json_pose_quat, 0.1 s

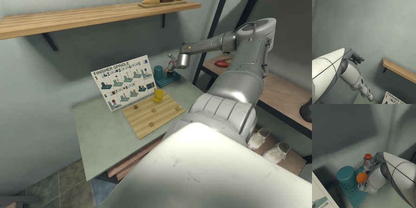R 500 -743 172, 61 11 -79, 18 -98 -1, 20, tips 14 25 134, 17 74 135, 7 48 68, -11 46 60. L 505 106 562, 48 -77 -43, -88 -42 -23, 104, tips 9 10 133, 25 -112 135, 6 -113 135, -11 -113 131. Base. Head -53 50. Camera 101 -63 676, 38 -51 -77, -80 -60 0
{"right": {"position": [0.500, -0.743, 0.172], "rotation": [0.032, -0.942, -0.082, -0.325], "gripper": 0.020, "thumb": [0.014, 0.025, 0.134], "index": [0.017, 0.074, 0.135], "middle": [0.007, 0.048, 0.068], "ring": [-0.011, 0.046, 0.060]}, "left": {"position": [0.505, 0.106, 0.562], "rotation": [0.199, 0.681, -0.499, 0.497], "gripper": 0.104, "thumb": [0.009, 0.010, 0.133], "index": [0.025, -0.112, 0.135], "middle": [0.006, -0.113, 0.135], "ring": [-0.011, -0.113, 0.131]}, "base": [0.000, 0.000, 0.000], "head": [-0.921, 0.880]}

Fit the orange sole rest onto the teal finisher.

{"right": {"position": [0.492, -0.794, 0.180], "rotation": [0.010, -0.945, -0.035, -0.324], "gripper": 0.005, "thumb": [0.015, 0.037, 0.132], "index": [0.018, 0.064, 0.133]}}
